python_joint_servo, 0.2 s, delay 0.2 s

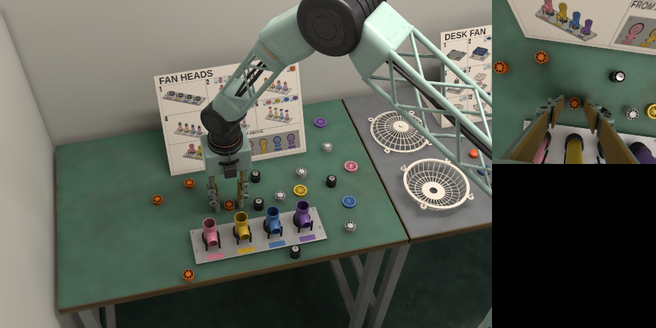R joints 47 57 94 0 29 43, 597 -619 831, 0 0 -100, -100 0 0, 54. Torso joints 215. Base. Camera 758 382 2144, -14 -64 -75, -98 22 -1
arm.servo_j([0.829, 0.998, 1.634, -0.001, 0.510, 0.747])
arm.gripper.move(0.054)
torso.move(0.215)
base.move(0.000, 0.000, 0.000)

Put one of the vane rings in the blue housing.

arm.servo_j([0.828, 0.998, 1.634, -0.002, 0.509, 0.748])
arm.gripper.move(0.023)
